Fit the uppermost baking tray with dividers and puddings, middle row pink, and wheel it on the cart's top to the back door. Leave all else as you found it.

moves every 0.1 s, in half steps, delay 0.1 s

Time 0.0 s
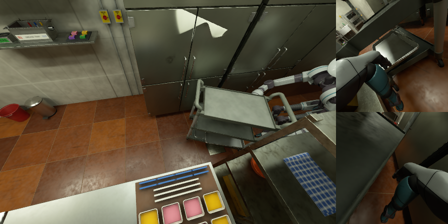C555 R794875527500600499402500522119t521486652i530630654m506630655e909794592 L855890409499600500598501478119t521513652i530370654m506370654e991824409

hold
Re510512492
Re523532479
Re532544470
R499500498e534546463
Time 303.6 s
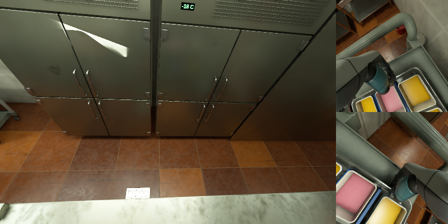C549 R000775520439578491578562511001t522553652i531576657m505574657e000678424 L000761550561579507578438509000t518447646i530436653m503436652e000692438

Ri500499499m500500499 Lt500513503i501489502m500491502
Rt500496500i500502499m500503499 Lt501503501i500499499m501497500
Rt500489501i499505498m501505499 Lt501500502i498502499m502500500
Rt499489501i499504497m501505498 Lt501498501i498502499m502501499
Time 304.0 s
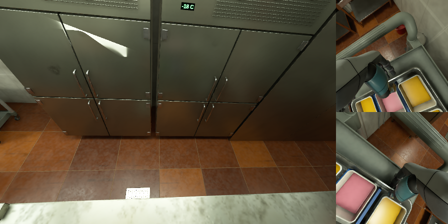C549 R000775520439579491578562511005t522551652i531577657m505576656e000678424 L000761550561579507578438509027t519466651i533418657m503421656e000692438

Rt499491501i499501498m501502498 L500496500t501498501i499502499
Rt499493501i500498499m500499499
Rt499493501m500498500 Lt501498501
Rt499492501m500498500 Li500501500
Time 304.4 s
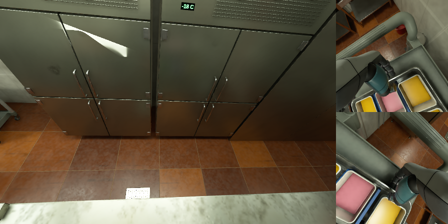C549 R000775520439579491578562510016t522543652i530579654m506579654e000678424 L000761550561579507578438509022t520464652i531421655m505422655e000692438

Rt500492502 Li499501500m501501500
Rt500492502i500499500m500499500 Lt501499500
Rt500492502
R500500500 L499496498t501499500i500501499
R510504501t500492502 L501492490
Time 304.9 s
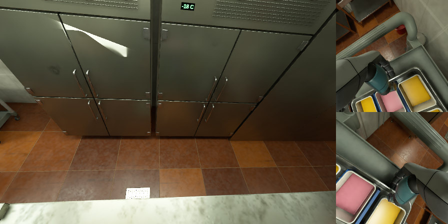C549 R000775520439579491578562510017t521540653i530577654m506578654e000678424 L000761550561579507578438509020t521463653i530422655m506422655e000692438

R517500502 L504488482i500501500
R517478502 L505486477
R514452501t500503499 L510482472
R510432501t500505499 L510478465
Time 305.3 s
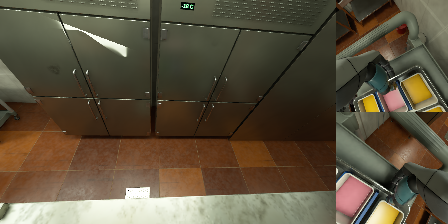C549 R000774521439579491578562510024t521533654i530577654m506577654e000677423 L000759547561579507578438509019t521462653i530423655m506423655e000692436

R507434501t500505499 L510482465
R504462500 L505490479
hold
hold
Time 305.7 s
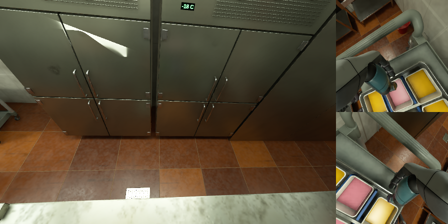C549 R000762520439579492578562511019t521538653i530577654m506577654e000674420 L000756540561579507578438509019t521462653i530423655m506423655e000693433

Rt500501500
hold
hold
R497496499 L502500499
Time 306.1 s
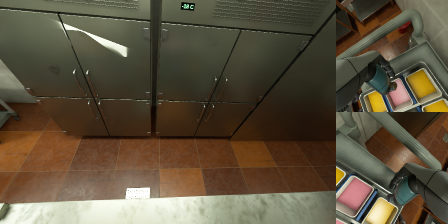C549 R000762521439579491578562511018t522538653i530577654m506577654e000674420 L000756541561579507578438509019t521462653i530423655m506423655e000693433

hold
hold
hold
hold
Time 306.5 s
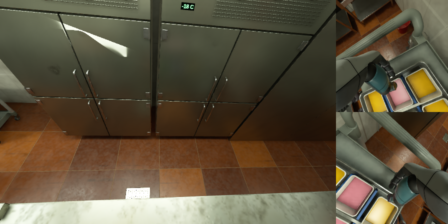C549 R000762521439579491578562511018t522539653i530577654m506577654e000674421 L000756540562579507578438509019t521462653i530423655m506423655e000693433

R479474500509488495500t500499500i500501500m500501500 L494478489505510509500t500501501i500498500m500499500
R458448503518476490500t500495500i500505500m500505500 L489460481510520518500t500505501i500495500m500495500
R449436503519472489500t500492500i500508500m500508500 L487448477513522520500t500508500i500492500m500492500e465460487
R448440501519472489500t500489500i500510500m500510500 L488454475512524521500t500510500i500490500m500489500
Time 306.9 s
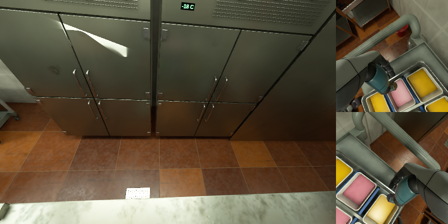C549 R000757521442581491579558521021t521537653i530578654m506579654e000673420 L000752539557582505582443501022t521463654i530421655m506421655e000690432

R447444504519472489500t500489500i500511500m500511500 L489456476511524519500t500511500i500489500m500489500
R446450505519470489500t500489500i500511500m500511500 L490458478511522519500t500511500i500489500m500489500
R444454506518470490500t500489500i500511500m500511500 L486464475511522519500t500512500i500489500m500489500
R440458503518472490500t500490500i500509500m500509500 L486466474511522519500t500510500i500491500m500491500
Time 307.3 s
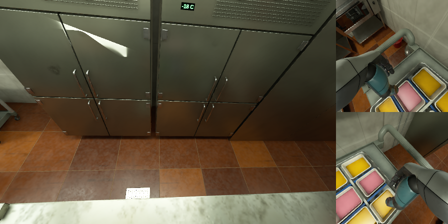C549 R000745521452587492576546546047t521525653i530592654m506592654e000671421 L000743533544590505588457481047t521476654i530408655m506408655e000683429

R437464502519472489500 L484470470511520519500
R433470503520472491500 L485476469510520518500
R431476504518472492500e487500523 L484480470510520518500
R429480505518472490500 L483484468510520518500e468476474
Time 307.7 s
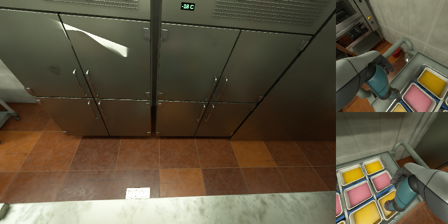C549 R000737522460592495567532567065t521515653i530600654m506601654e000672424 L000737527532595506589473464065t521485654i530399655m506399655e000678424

R427486504519472489500 L482488467509520516500
R427490504519472489500 L479488466509518516500
R423496501519472489500 L481496462509518516500
R423496501520472491500 L481496462509520516500
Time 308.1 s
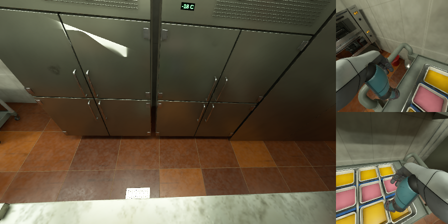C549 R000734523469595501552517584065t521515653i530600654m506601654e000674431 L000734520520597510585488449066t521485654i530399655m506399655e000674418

R424494503520472491500 L480494463509520516500
R424494503519470489500 L481494465509518516500
R424496503518472490500e470510537 L481496465509518516500
R424498503518472490500 L480496463509518516500e471486464
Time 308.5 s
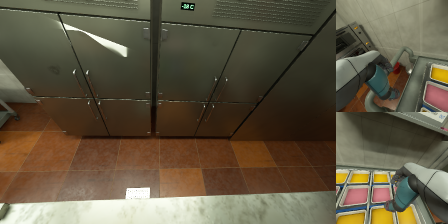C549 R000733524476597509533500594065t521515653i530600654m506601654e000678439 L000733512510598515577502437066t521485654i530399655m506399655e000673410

R424496503519472489500 L480496463510518518500
R423494501520472491500 L480494463510518518500
R425498500520472491500 L479498461509518516500
R426496502519472489500 L480496463509518516500
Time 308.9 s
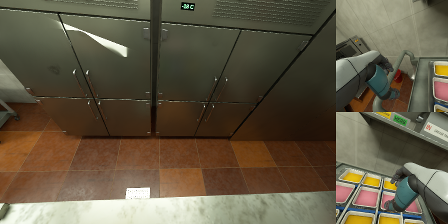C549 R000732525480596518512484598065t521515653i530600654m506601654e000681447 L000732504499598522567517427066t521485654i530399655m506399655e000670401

R424496503519470489500 L480496463509518516500
R424496503518470492500e464512529 L480498463509520516500
R426498502518472492500e464508529 L480498463509520516500
R426496502519472489500e462508530 L480496463509518516500
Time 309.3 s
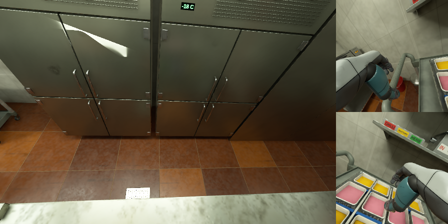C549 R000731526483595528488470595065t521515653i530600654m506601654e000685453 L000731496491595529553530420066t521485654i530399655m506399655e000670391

R426496502519472489500e461510528 L479498461509518516500
R430498502518474492500e464508526 L479498466509518516500
R457498501511484496500e479504516 L486498478
R487500501504494498500e495504503
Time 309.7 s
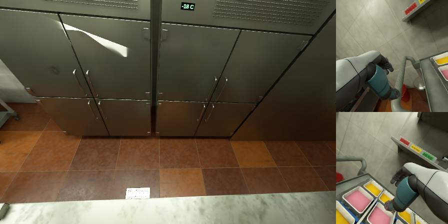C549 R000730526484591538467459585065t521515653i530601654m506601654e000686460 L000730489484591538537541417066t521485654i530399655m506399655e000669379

Re501500497 L503500501500500500500
hold
hold
hold
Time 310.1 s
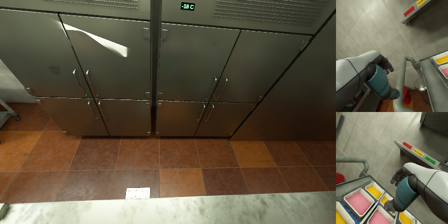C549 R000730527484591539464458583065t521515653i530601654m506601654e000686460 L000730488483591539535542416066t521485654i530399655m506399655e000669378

hold
L497500499
R500500500 L498502501
hold
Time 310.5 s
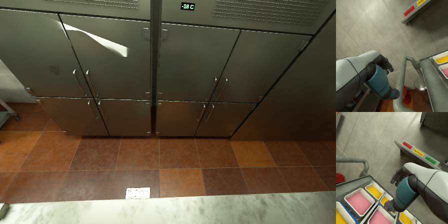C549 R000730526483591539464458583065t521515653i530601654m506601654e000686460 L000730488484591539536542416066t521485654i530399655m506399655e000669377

hold
hold
R498500501
Le497514495
Le499536489
